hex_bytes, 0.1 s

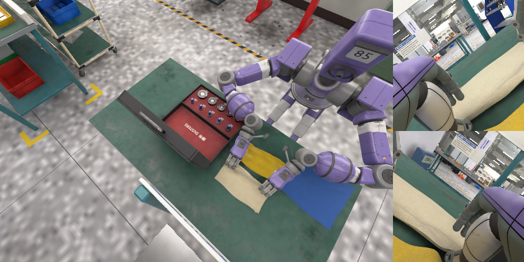R 178 892 269, -22 91 -36, -48 -43 -77, 32, tips 15 23 124, 21 71 125, 4 70 125, -13 71 122. L 306 891 159, -33 91 -26, 72 42 56, 32, tips 15 -23 124, 21 -71 126, 4 -70 125, -13 -71 122. Base. Camera 919, -1 89 45, 100 1 0

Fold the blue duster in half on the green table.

7FF8007CF80D7FB7FEA968008008008008008008008008008008008007FF7FE7D0800800800A8A800800800800800800800800800800800800800800800
